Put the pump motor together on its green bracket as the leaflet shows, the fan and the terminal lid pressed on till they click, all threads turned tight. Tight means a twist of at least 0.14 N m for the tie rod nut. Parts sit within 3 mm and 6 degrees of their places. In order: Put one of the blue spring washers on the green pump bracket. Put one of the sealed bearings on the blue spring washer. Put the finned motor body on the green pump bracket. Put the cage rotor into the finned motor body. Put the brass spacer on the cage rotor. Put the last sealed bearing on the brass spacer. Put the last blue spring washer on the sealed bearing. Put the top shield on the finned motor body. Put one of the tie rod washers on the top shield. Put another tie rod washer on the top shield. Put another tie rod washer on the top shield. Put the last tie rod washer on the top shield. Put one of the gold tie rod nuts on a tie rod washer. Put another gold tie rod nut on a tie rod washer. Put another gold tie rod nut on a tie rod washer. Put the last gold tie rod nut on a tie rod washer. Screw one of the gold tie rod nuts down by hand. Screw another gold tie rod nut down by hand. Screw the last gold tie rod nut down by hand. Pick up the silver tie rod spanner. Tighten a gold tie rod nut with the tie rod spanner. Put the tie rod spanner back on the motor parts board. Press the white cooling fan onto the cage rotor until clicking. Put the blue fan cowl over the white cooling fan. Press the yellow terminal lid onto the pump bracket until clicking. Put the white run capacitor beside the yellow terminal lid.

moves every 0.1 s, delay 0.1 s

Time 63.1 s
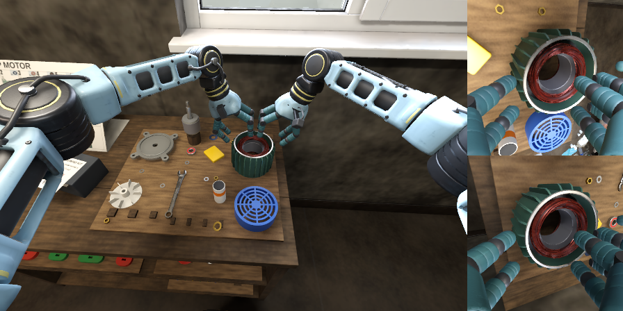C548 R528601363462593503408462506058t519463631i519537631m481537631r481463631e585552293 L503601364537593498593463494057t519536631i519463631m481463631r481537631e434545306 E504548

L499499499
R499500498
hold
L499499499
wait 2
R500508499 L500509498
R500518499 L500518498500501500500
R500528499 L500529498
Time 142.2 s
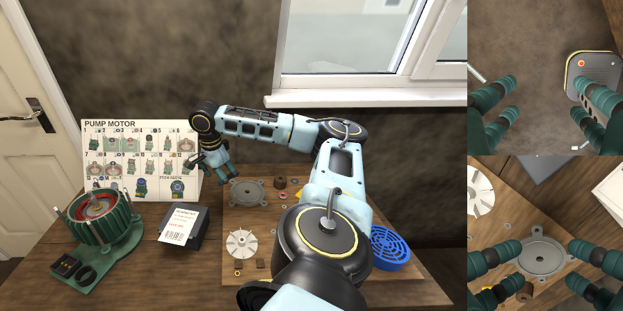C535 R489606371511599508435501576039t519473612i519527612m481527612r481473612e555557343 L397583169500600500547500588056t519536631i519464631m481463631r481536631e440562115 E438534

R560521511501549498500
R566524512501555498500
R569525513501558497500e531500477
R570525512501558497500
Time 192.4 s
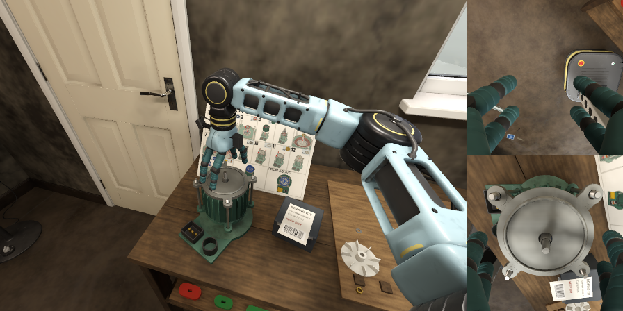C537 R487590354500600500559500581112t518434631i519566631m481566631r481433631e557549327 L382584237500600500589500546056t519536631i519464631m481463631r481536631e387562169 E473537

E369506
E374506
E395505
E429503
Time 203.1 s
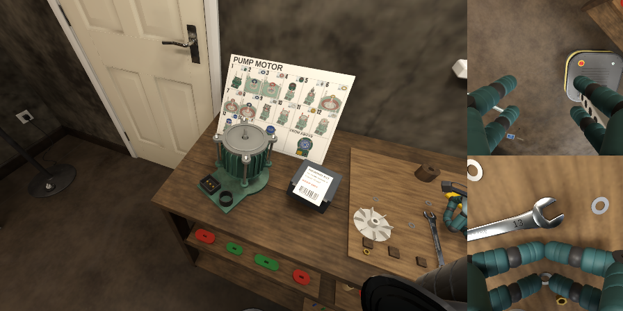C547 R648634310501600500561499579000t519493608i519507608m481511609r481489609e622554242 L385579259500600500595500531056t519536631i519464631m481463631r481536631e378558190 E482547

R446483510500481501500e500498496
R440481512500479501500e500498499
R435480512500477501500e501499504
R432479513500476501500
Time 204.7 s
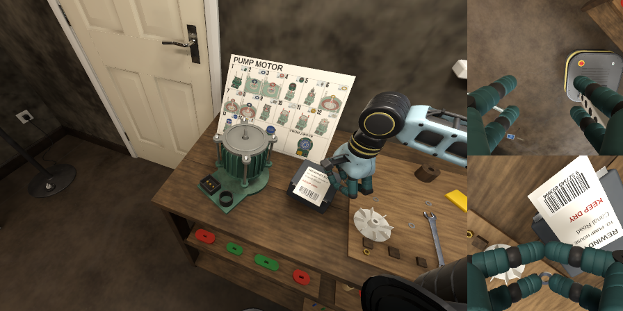C547 R564609326500600500464500593000t519493608i519507608m481511609r481489609e620553273 L385579259500600500595500531056t519536631i519464631m481463631r481536631e379558190 E482547

R430478507500475501500
R430479507500476501500e459491558
R431479506500476501500
R434480506500477501500
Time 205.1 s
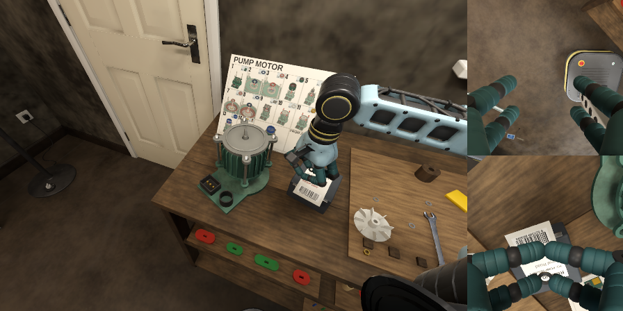C547 R545603328500600500443500582000t519493608i519507608m481511609r481489609e610552293 L385579259500600500595500531056t519536631i519464631m481463631r481536631e379558190 E482547

R438481506500478501500
R444483506500480501500
R450485505501482501500
R457488504501485501500
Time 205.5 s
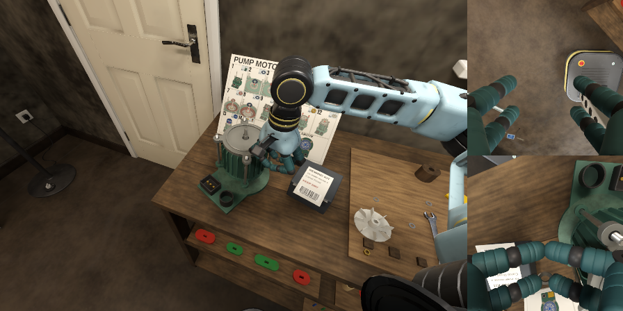C547 R522596331500600499422501563000t519493608i519507608m481511609r481489609e594548308 L386579259500600500595500531056t519536631i519464631m481463631r481536631e379558190 E482547

R464490503501487501500
R471493502500490501500
R478494501500492501500
R486496501
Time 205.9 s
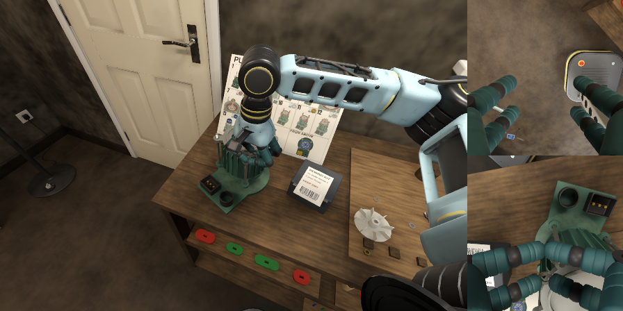C547 R509593332500600500413500550000t519493608i519507608m481511609r481489609e583547314 L386579258500600500595500531056t519536631i519464631m481463631r481536631e379558190 E482547

R494498500501497500500
hold
hold
hold
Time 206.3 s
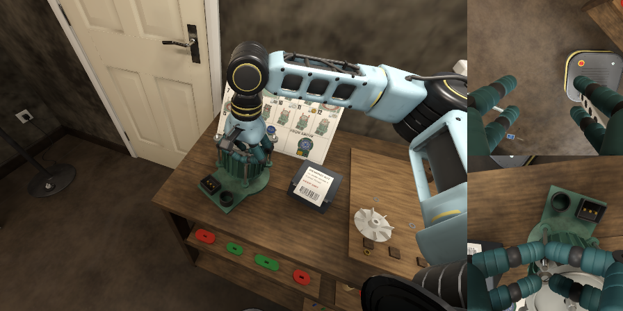C547 R506592332500600500411500546000t519493608i519507608m481511609r481489609e580546316 L386579258500600500595500531056t519536631i519464631m481463631r481536631e379558190 E482547

hold
hold
R502500499
hold
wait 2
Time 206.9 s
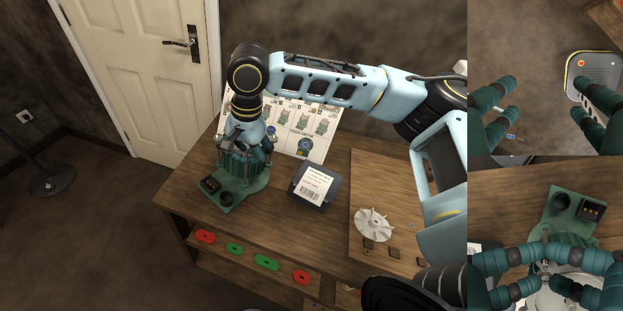C547 R506592332500600500411500546000t519493608i519507608m481511609r481489609e580546316 L386579258500600500595500531056t519536631i519464631m481463631r481536631e379558190 E482547

R501502499
R501505499
R500508499499500501500
R500509499
R501509499
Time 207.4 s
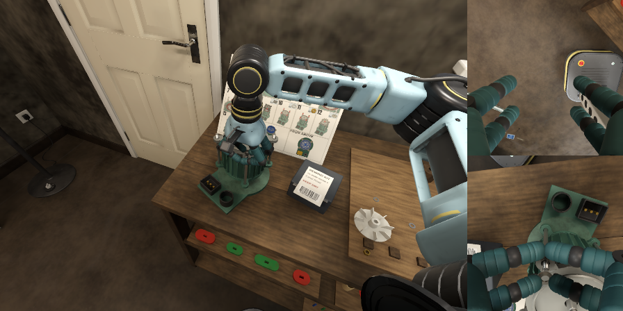C547 R506593332500600500411500546000t519493608i519507608m481511609r481489609e580547316 L386579258500600500595500531056t519536631i519464631m481463631r481536631e379558190 E482547

R501509499
R501509499
R501508499
hold
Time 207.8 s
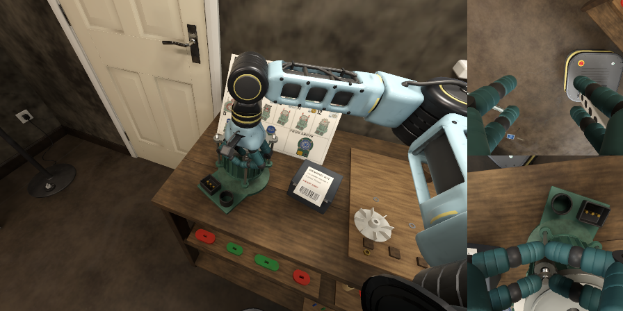C547 R506596332499600499411500546000t519493608i519507608m481511609r481489609e580548316 L386579258500600500595500531056t519536631i519464631m481463631r481536631e379558190 E482547

R501503500
hold
hold
hold
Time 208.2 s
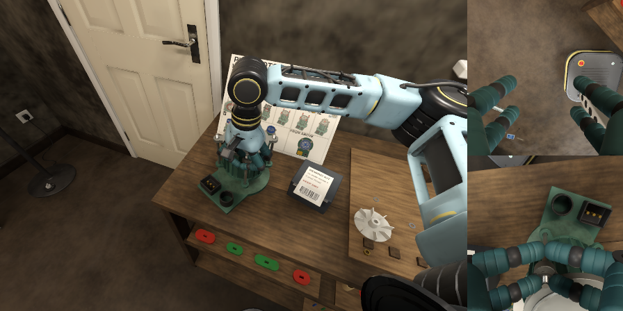C547 R506598332499600499411500546000t519493608i519507608m481511609r481489609e580549316 L386579258500600500595500531056t519536631i519464631m481463631r481536631e379558190 E482547

Ri500500499
Rt500498500i500502500m500499498r500501498
Rt500494501i500506501m500502499r500497499
Rt500491501i500508501m500505500r500495500
Ri500507501
hold
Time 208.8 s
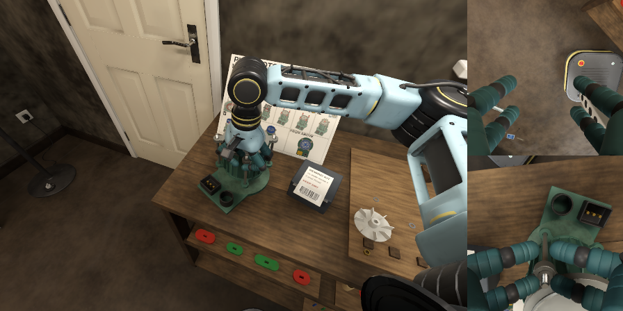C547 R505598332499600499411500546008t519488609i519512609m481513609r481487609e580549316 L386579258500600500595500531056t519536631i519464631m481463631r481536631e379558190 E482547

hold
hold
E498500
E482496
E452490
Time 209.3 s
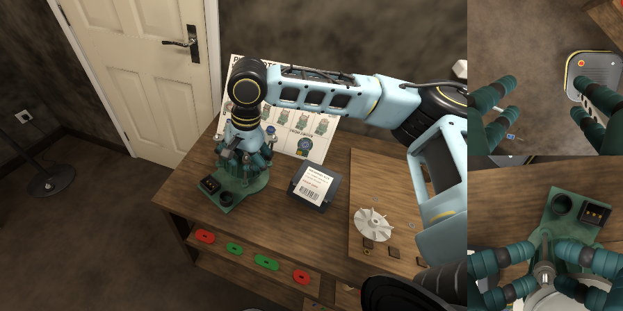C547 R505598332499600499411500546016t518484609i519516609m481516609r481484609e580549316 L385579258500600500595500531056t519536631i519464631m481463631r481536631e379558190 E482547

E418484
E391478
E378476
E383476
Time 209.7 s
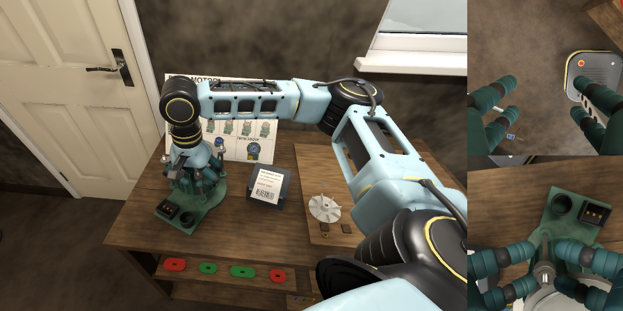C543 R470599327500600499401500512016t519484609i519516609m481516609r481484609e545551337 L383581216500600500578500562056t519536631i519464631m481463631r481536631e400559150 E462543

E404481
E439488
hold
hold
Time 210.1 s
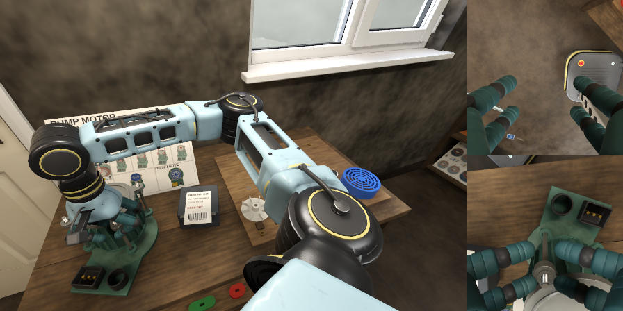C539 R434601307500600499404500473016t518484609i519516609m481516609r481484609e501552346 L396582172500600500549500587056t519536631i519464631m481463631r481536631e438561117 E440539

hold
hold
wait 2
R504491502500501500500e503494501
R508483507500504500500e507491502
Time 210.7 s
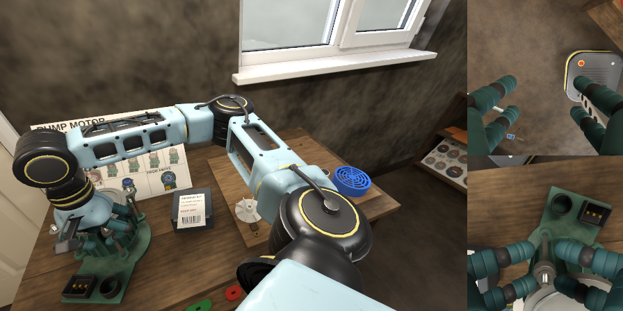C538 R433601306500600499404500471016t518484609i519516609m481516609r481484609e498552346 L398583169500600500547500588056t519536631i519464631m481463631r481536631e440561115 E438538

R520483518500511500500e522492507
R532490529500518500500e540496512
R544500540500524500500
R550508546500528500500
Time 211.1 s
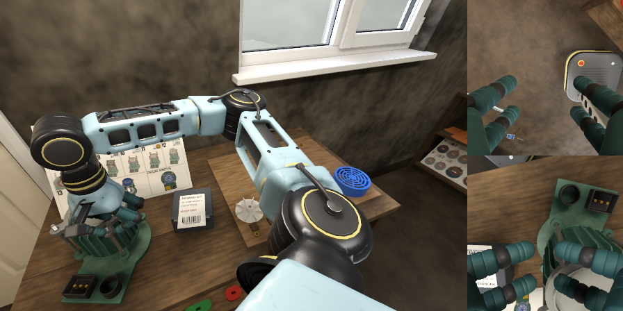C538 R439597312500600499401499483016t518484609i519516609m481516609r481484609e504550348 L398583169500600500547500588056t519536631i519464631m481463631r481536631e441561116 E438538

R554514549500530499500
R555517550500530499500
R555519551500531499500
R555519551500531499500
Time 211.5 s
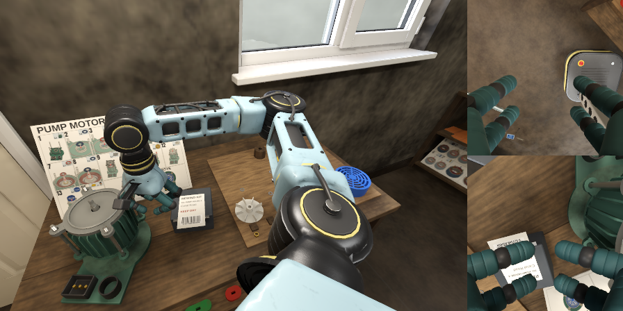C538 R455601327499600499401499515016t519484609i519516609m481516609r481484609e525553351 L397583169500600500547500588056t519536631i519464631m481463631r481536631e440561115 E438538

R555519551501531499500
R555519550501531499500
R555519550501531499500
R555519550501531499500
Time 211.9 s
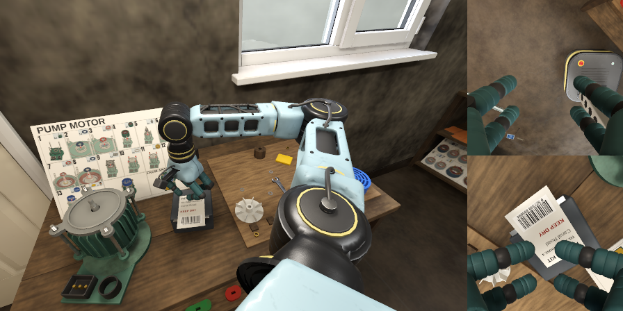C538 R471608343499600499412500548016t519484609i519516609m481516609r481484609e546556347 L397583169500600500547500588056t519536631i519464631m481463631r481536631e440561115 E438538

R555519550500531499500
R555519551501531499500e538502478
R555519551501531499500e531503479
R555519550501531499500e526502481 Le500498500
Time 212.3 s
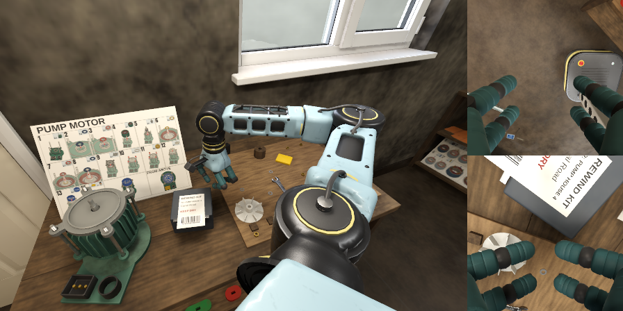C538 R486613358499600499430500571016t518484609i519516609m481516609r481484609e561556340 L397583169500600500547500588056t519536631i519464631m481463631r481536631e440561115 E438538

R555519550501530499500e521501484
R555519550501530499500e516500488
R555519550501531499500e511500491
R555519550501531500500e507500495
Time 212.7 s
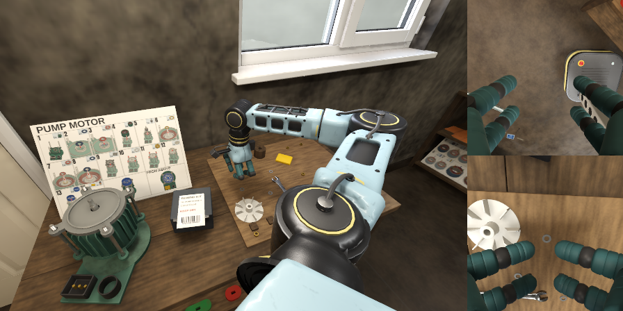C538 R505619376500600499461501592016t518484609i519516609m481516609r481484609e568556334 L397582169500600500547500588056t519536631i519464631m481463631r481536631e440561115 E438538

R555519550501531500500e502501499
R554518550501530500500e498501503
R551517547501529499500e494503506 Le501500500
R546515542501526499500
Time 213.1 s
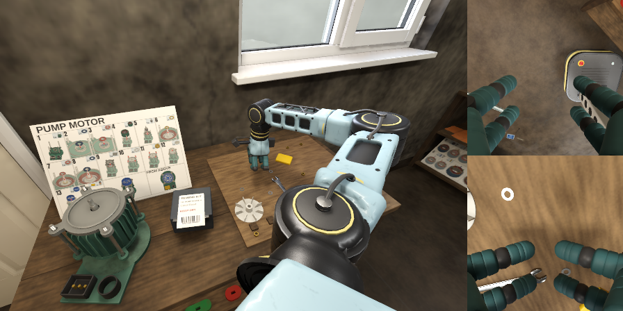C538 R522625392499600499494501600016t518484609i519516609m481516609r481484609e569556333 L397582169500600500547500588056t519536631i519464631m481463631r481536631e440560115 E438538

R532510529501518499500
R518506516
hold
hold
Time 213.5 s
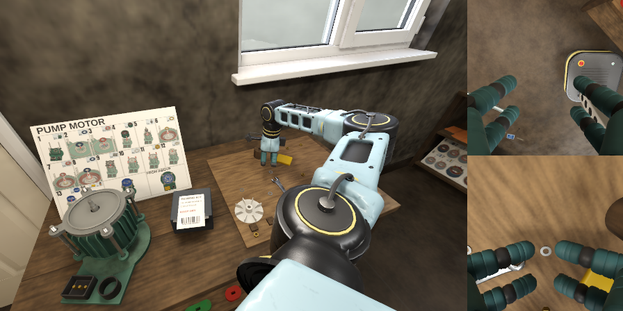C538 R532630401500600499513501599016t519484609i519516609m481516609r481484609e567557335 L397583169500600500547500588056t519536631i519464631m481463631r481536631e440561115 E438538

hold
R500499500501500500500
R500501500
R499510499
R498520497501500500500
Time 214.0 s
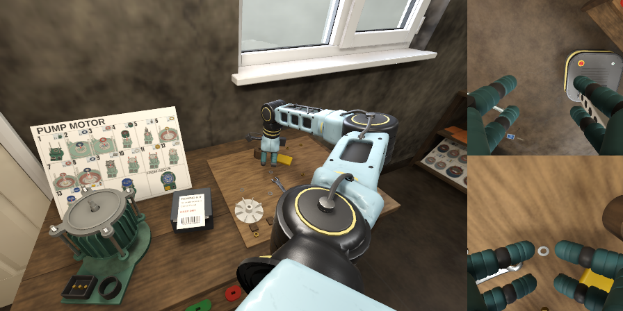C538 R532630401500600500514500599016t518484609i519516609m481516609r481484609e567557335 L397583169500600500547500588056t519536631i519464631m481463631r481536631e440561115 E438538

R498528497
R499531498
R500527499
R500519499
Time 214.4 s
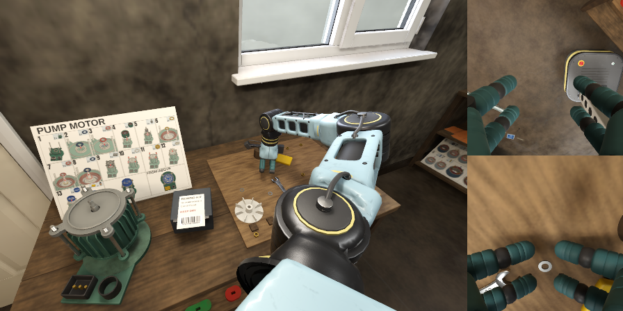C538 R531638401500600500514500599016t518484609i519516609m481516609r481484609e565558337 L397583169500600500547500588056t519536631i519464631m481463631r481536631e440561115 E438538

R501511499
R501505499
hold
Rt500501500
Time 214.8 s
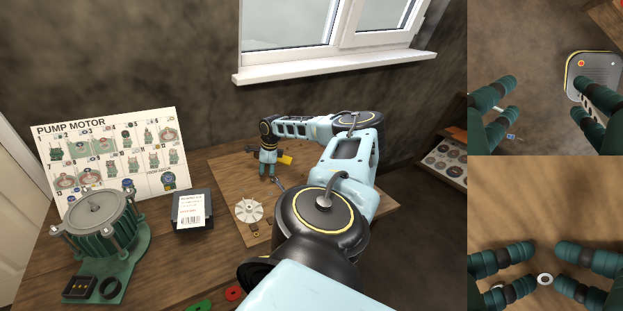C538 R531643401500600501514500599016t518484609i519516609m481516609r481484609e564558338 L397583169500600500547500588056t519536631i519464631m481463631r481536631e440561115 E438538

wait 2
Rt500505500i500495500m500495500r500505500
hold
Rt500505500i500495500
Rt500504501i500495501m500496501r500504501
Rt500504501i500496501m500496501r500504501
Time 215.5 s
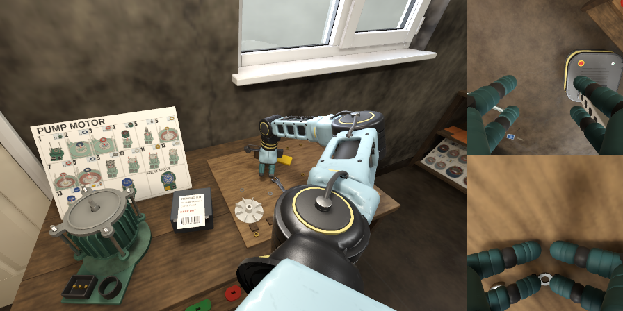C538 R531643401500600501514499599006t519490608i519511609m481511608r481489608e564558338 L397583169500600500547500588056t519536631i519464631m481463631r481536631e440561115 E438538

Rt500505500i500495500m500501500r500499500
Rt500500499i500499499m500499499r500501499
Rt500501498i500498497m500496497r500503497
Ri500498498r500504498
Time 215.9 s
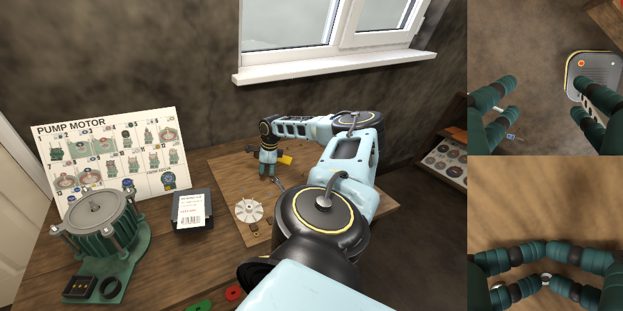C538 R531643401500600501514499599000t518494609i519507609m481511609r481489609e564558338 L397583169500600500547500588056t519536631i519464631m481463631r481536631e440561116 E438538

Rt500501499
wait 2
E508500
E530500
E563501
E596501
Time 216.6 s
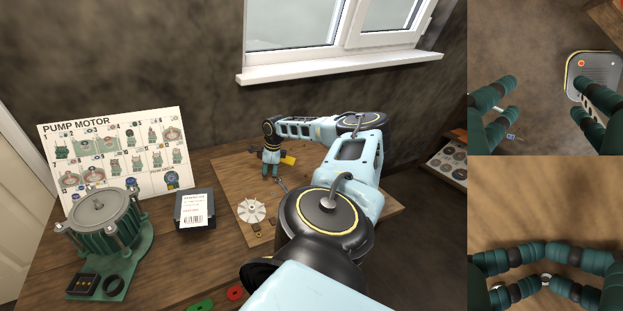C538 R538643400500600501518499598000t518494608i519507608m481511609r481489609e568558336 L395583173500600500550500587056t519536631i519464631m481463631r481536631e436561118 E440538

E621502
E633502
E629502
E610502
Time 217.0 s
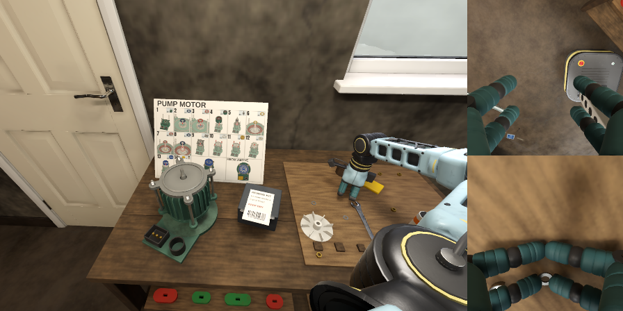C539 R611642365500600500560499580000t518494608i519507608m481511609r481489609e609558294 L382583226500600500584500555056t519536631i519464631m481463631r481536631e393561158 E467539

E578501
hold
hold
hold
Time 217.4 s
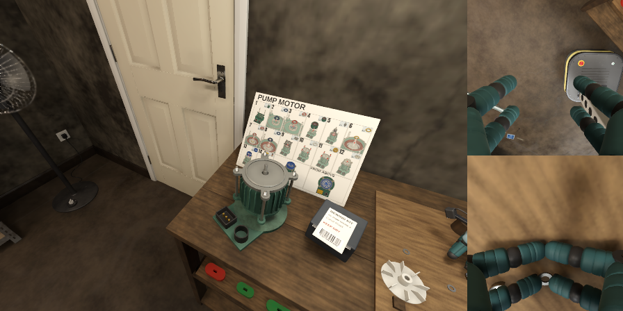C539 R655642311501600500586499551000t518494608i519507608m481511609r481489609e626558247 L390583272500600500598500519056t519536631i519464631m481463631r481536631e375561204 E490539

hold
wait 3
R499497499i500499500m500497499r500503499
R498493499
R495489501
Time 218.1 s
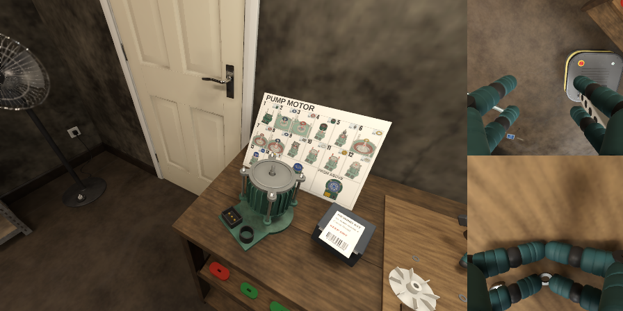C539 R656642308501600500587499549000t518494608i519507608m481511609r481489609e626558244 L391583274500600500599500517056t519536631i519464631m481463631r481536631e374561207 E491539

R490487503500499500500i500499499
R482486505
R474485508500498500500
R467484510500498500500
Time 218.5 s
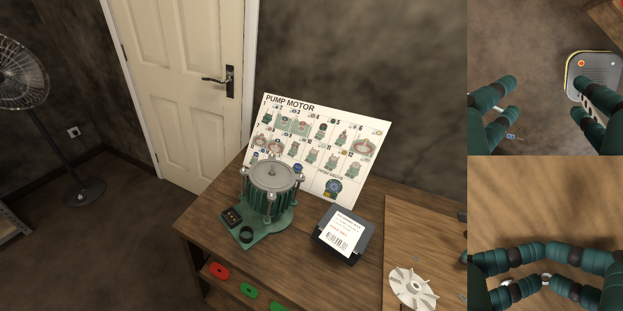C539 R653639309500600500587499550000t518494608i519507608m481511609r481489609e626557242 L391583274500600500599500517056t519536631i519464631m481463631r481536631e374561207 E491539

R460482512500497500500
R454480515500497500500
R447477517500496501500e499502502
R442475519500496501500
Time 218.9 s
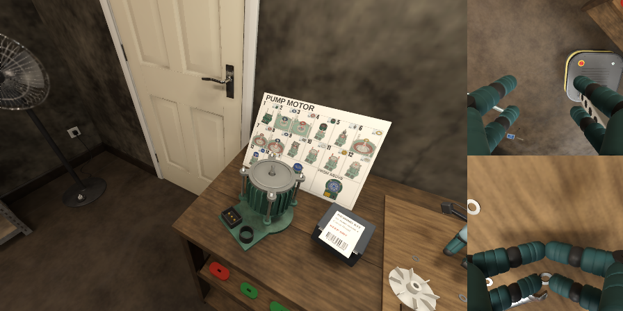C539 R642633313501600500585499552000t518494608i519507608m481511609r481489609e626556241 L391583274500600500599500517056t519536631i519464631m481463631r481536631e374561207 E491539

R438473520500495501500
R436473521500495501500
R435472521500495501500
R434472521500495501500
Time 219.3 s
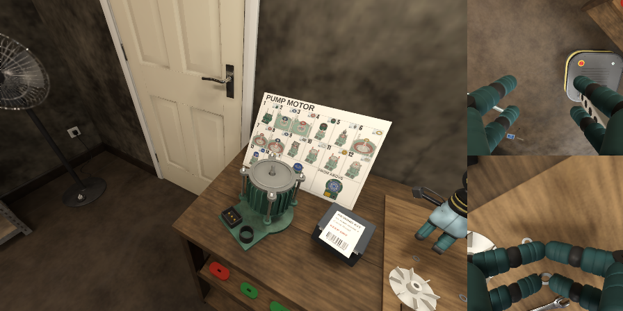C539 R626626318501600501583499556000t518494608i519507608m481511609r481489609e626557244 L391582274500600500599500517056t519536631i519464631m481463631r481536631e374561207 E491539

R434472521500495501500
R434472521500495500500
R435472521500495500500
R435472520500495501500
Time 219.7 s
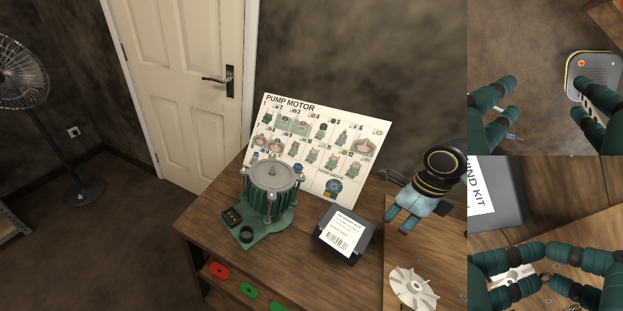C539 R605618325501600501580499560000t518494608i519507608m481511609r481489609e625556253 L391582274500600500599500517056t519536631i519464631m481463631r481536631e374561207 E491539

R435472520500496501500
R434472520500495501500
R434472520500495501500e477491550
R434472521500495501500e473489551
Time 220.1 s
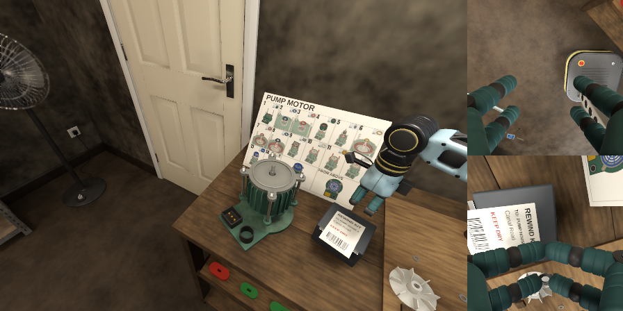C539 R582608333501600500576499565000t518494608i519507608m481511609r481489609e621555267 L391582274500600500599500517056t519536631i519464631m481463631r481536631e374561207 E491539

R435472521500495500500e469486550
R434473521500495500500
R434473520500495500500
R433475521501495501500
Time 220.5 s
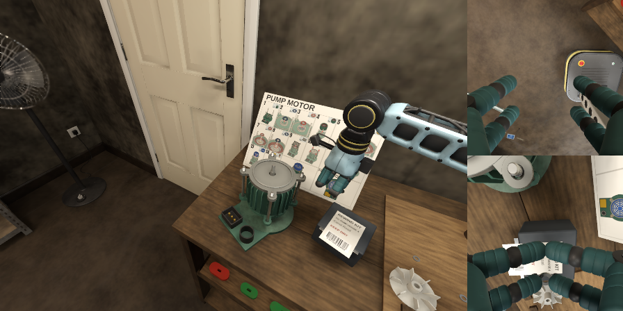C539 R561599340501600500573500569000t518494608i519507608m481511609r481489609e612551284 L391582274500600500599500517056t519536631i519464631m481463631r481536631e374561207 E491539

R433478521501495501500
R432482521501495501500
R432486521501495501500
R435490520500496501500
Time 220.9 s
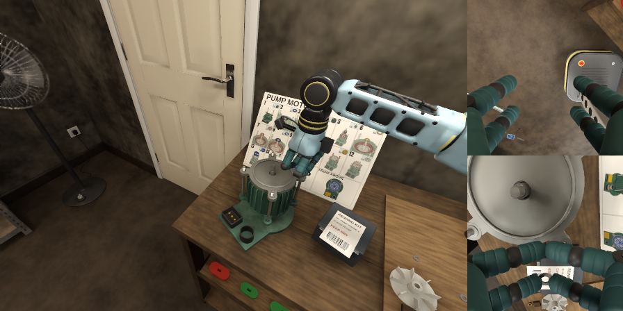C539 R539591347500600500569500573000t518494608i519507608m481511609r481489609e597547298 L391582274500600500599500516056t519536631i519464631m481463631r481536631e374561207 E491539

R438495519501496501500e443492525
R444498518501496501500
R450501516501496501500
R458503513501497500500
